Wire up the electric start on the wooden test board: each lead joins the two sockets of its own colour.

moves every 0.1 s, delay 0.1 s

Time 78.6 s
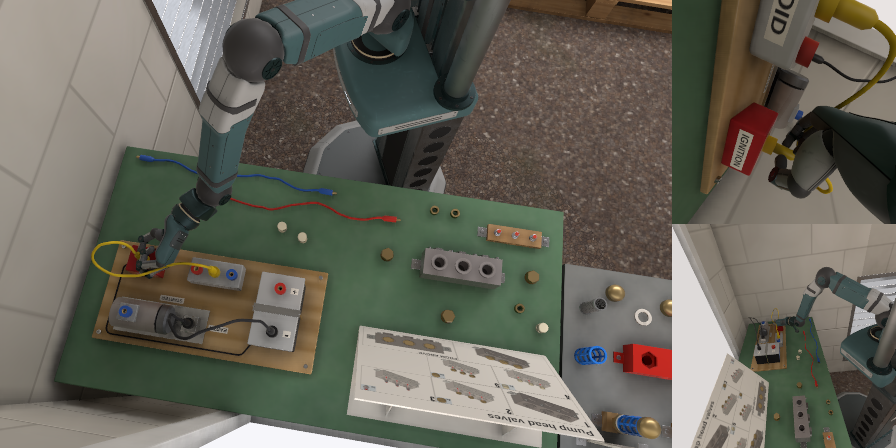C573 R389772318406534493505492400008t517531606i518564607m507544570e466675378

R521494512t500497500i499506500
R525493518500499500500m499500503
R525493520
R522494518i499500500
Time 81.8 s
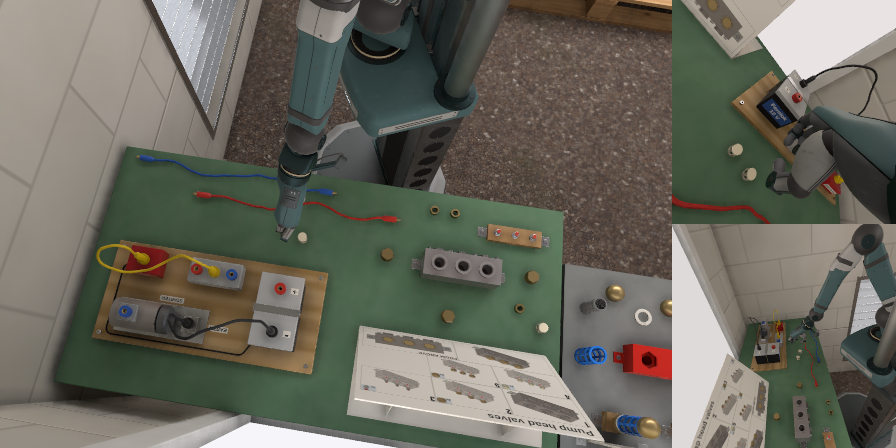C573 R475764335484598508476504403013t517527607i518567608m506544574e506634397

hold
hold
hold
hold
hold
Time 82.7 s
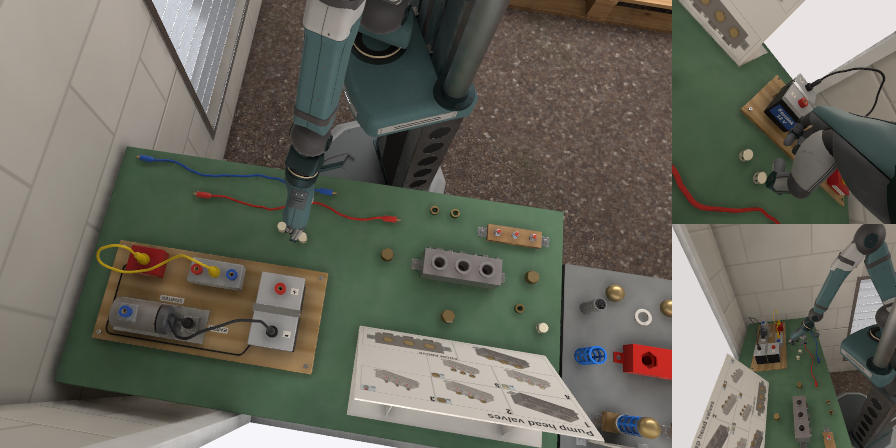C573 R477764335487599510475507403013t517527607i518567608m506544574e507633398

B500500468
B500500461
B500500454
R499500501 B500500447
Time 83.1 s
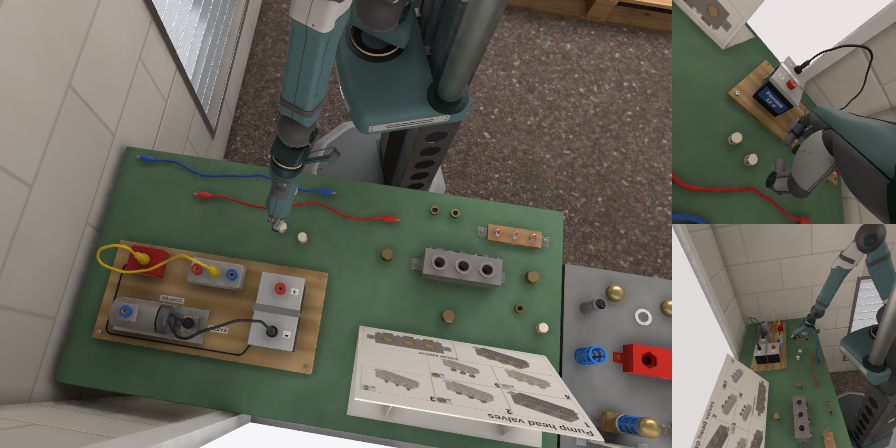C573 R468764342488599511466507406013t517527607i518567608m506544574e504633400

B500500441
B500500435
B500500430
B500500426
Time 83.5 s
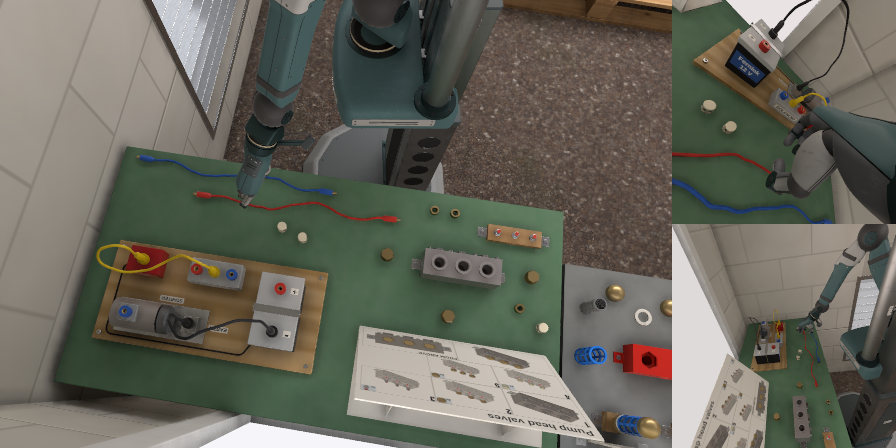C573 R453764356490599513450507414013t517527607i518567608m506544574e499633407

R500499501500501500500 B500500423
B500500420
B500500417
R499500500500500500500 B500500415
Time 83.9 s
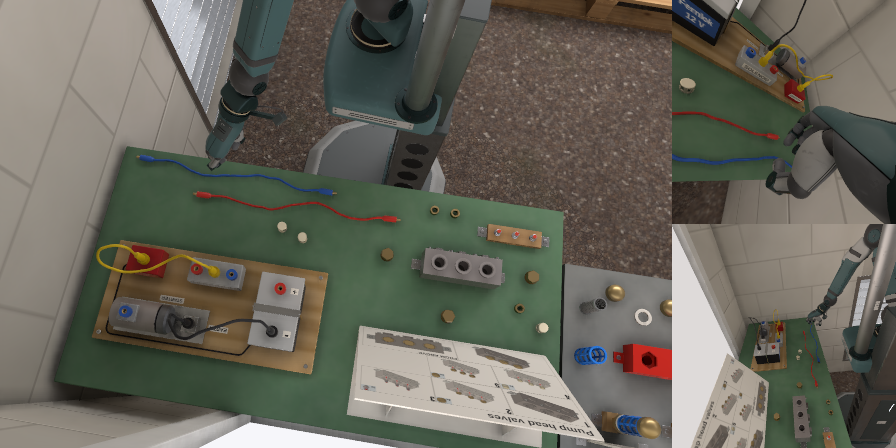C573 R437764378494599515431507428013t517527607i518567608m506544574e494633416

B500500413
B500500412
B500500413
B500500414
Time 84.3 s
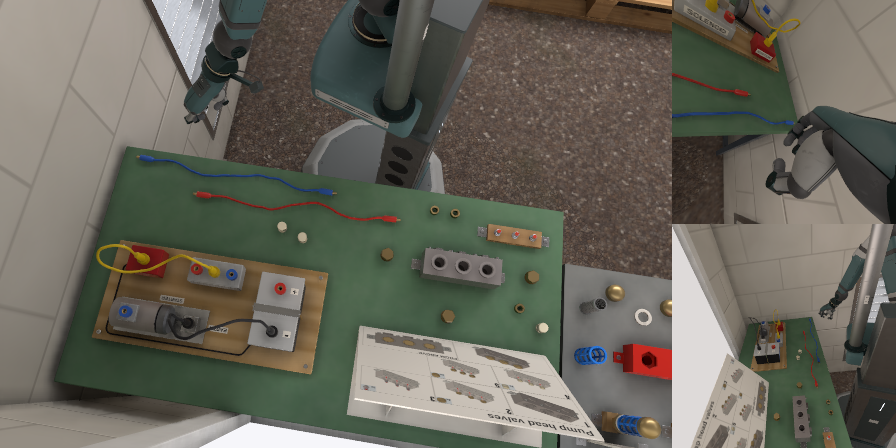C573 R426764405498599516415507448013t517527607i518567608m506544574e491633428

B500500416
B500500417
B500500420
B500500425
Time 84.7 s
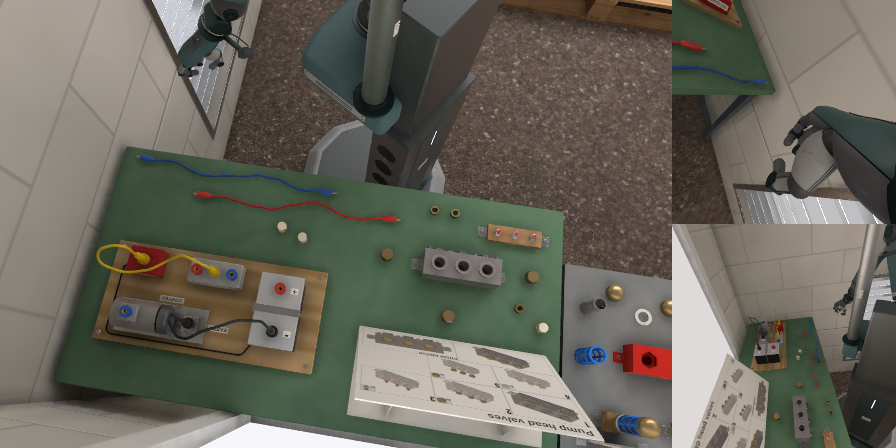C573 R422764433502599516405507470013t517527607i518567608m506544574e490633440

R501500500 B500500429
B500500433
B500500439
B500500445
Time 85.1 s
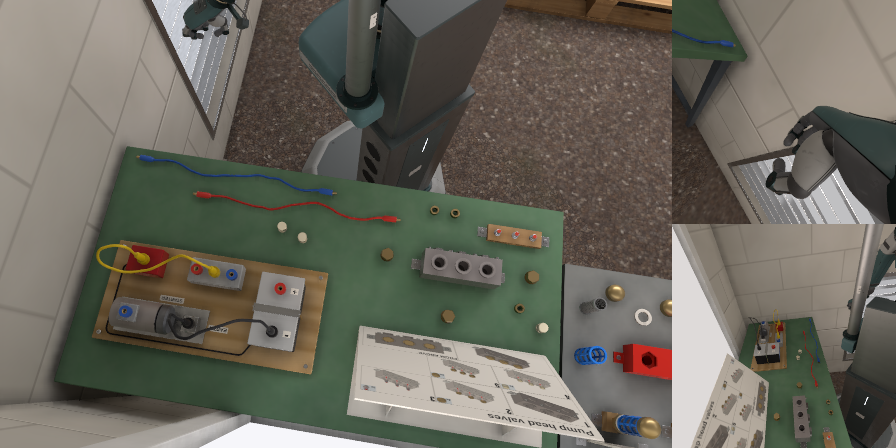C573 R424764457505599515401507490013t517527607i518567608m506544574e493633450

R500500500 B500500451
B500500457
R500500500 B500500464
B500500472
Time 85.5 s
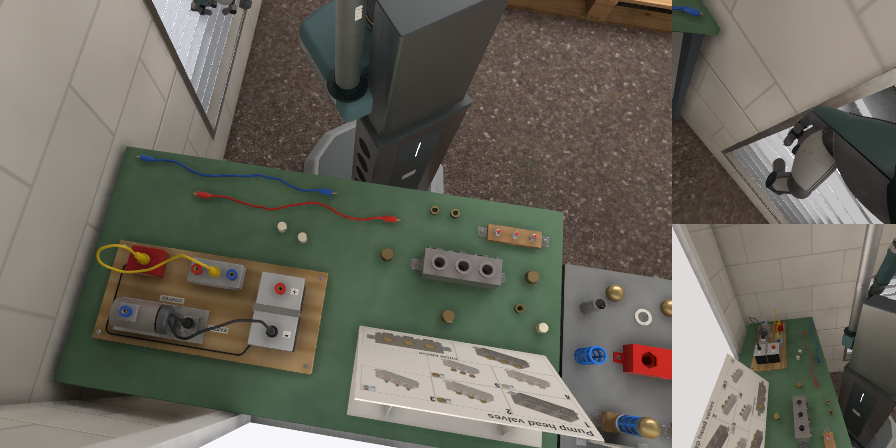C573 R428764472507599514400507504013t517527607i518567608m506544574e495633456

B500500480
R500500499 B500500487
hold
B501500503
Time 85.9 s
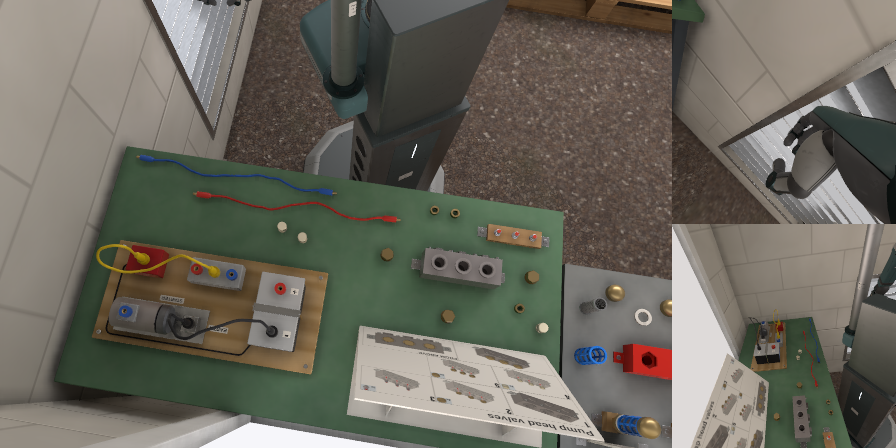C573 R431764478508599514401507509013t517527607i518567608m506544574e497633459

B504500511
B507500520
B509500528
B512500535
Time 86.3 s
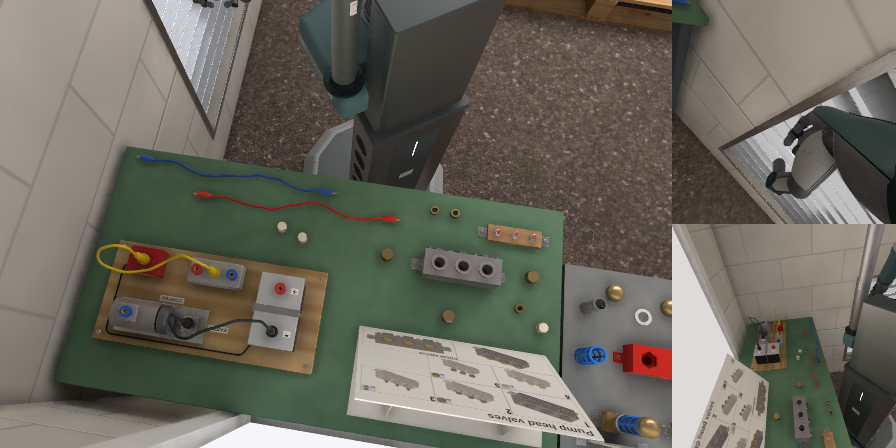C573 R428764476507599514400507505013t517527607i518567608m506544574e496633459

R500500499500499500500 B514501541
B517501548
B519501554
R500499499 B521501560
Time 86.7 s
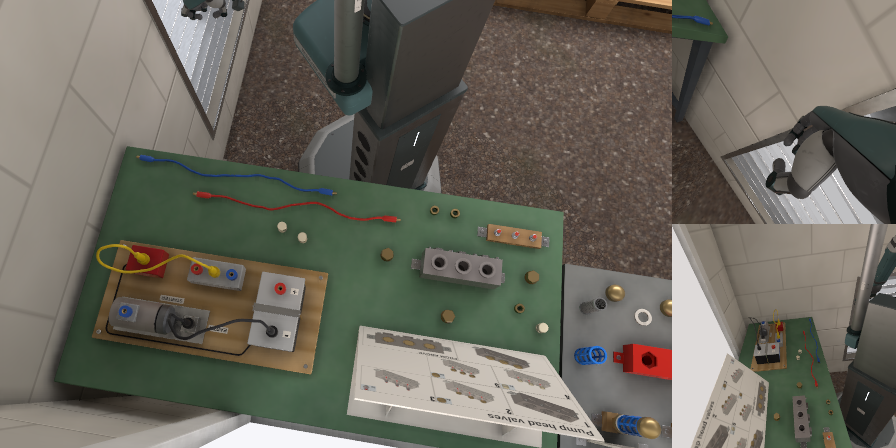C573 R422764468506599515400507494013t517527607i518567608m506544574e490633459

B522502566
B524502571
B526502574
B528502577
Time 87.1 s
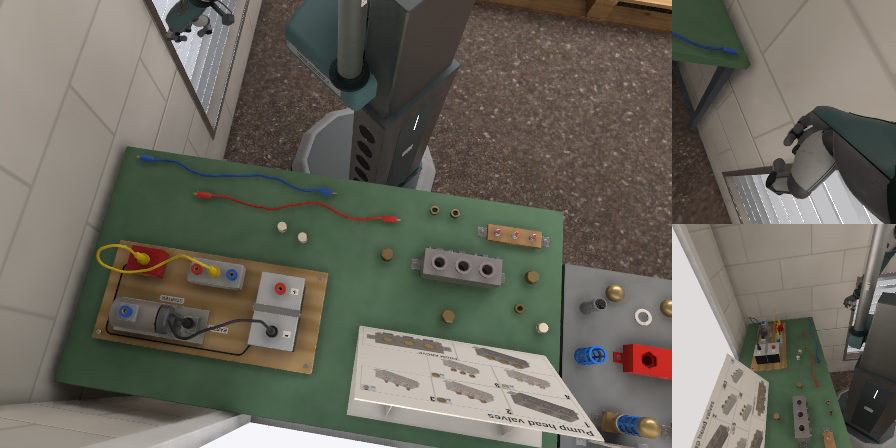C573 R413764451502599516404507472013t517527607i518567608m506544574e483633458

B529502581
B529502583
R500500499 B530503586
B530503587
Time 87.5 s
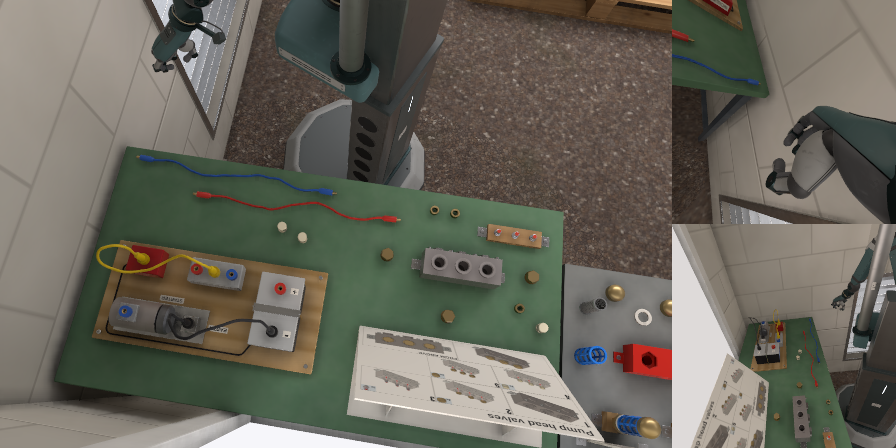C573 R406764432499599516413507450013t517527607i518567608m506544574e473633455

B530503586
B530503584
B529503583
B528503581
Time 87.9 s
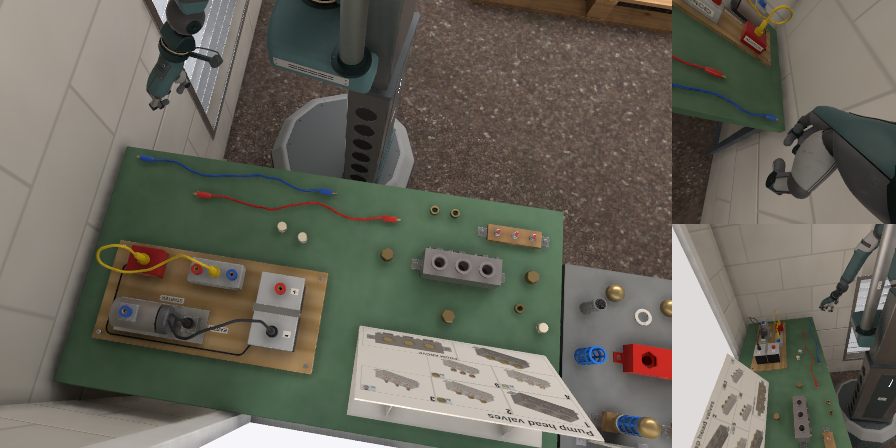C573 R405764409494599515429507430013t517527607i518567608m506544574e463633448

B527503578
B527502575
B526502571
B524502567
